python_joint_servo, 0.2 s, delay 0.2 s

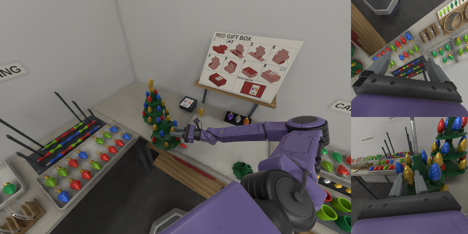R joints 102 83 40 120 68 -30 16, 487 -217 173, 68 72 -14, 72 -69 -2, 28. L joints 168 44 16 89 -10 -110 34, 475 401 424, 0 0 -100, 21 98 0, 94. Torso joints 754. Base. Head -28 46. Camera 121 -38 711, 61 -33 -72, -47 -88 0
right.servo_j([1.774, 1.454, 0.691, 2.100, 1.189, -0.515, 0.277])
right.gripper.move(0.028)
left.servo_j([2.930, 0.769, 0.279, 1.549, -0.170, -1.914, 0.592])
left.gripper.move(0.094)
torso.move(0.754)
base.move(0.000, 0.000, 0.000)
head.move(-0.487, 0.803)

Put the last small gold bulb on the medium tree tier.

right.servo_j([1.743, 1.424, 0.691, 2.078, 1.235, -0.553, 0.249])
right.gripper.move(0.023)
head.move(-0.487, 0.800)
